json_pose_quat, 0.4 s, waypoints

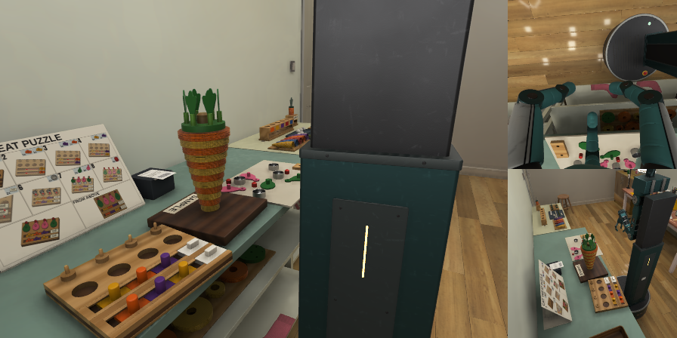R 373 -52 898, 0 0 -100, -76 65 0, 60, tips 0 -39 152, 33 19 153, -33 19 153. Base. Camera -672 -22 1185, 87 39 -30, 40 -92 -3
{"arm": {"position": [0.373, -0.052, 0.898], "rotation": [0.001, 0.421, -0.907, 0.000], "gripper": 0.060, "thumb": [0.000, -0.039, 0.152], "index": [0.033, 0.019, 0.153], "middle": [-0.033, 0.019, 0.153]}, "base": [0.000, 0.000, 0.000]}

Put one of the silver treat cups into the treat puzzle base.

{"arm": {"position": [0.375, -0.052, 0.897], "rotation": [0.001, 0.421, -0.907, -0.004], "gripper": 0.061, "thumb": [0.000, -0.039, 0.153], "index": [0.034, 0.019, 0.153]}, "base": [-0.027, 0.000, 0.005]}
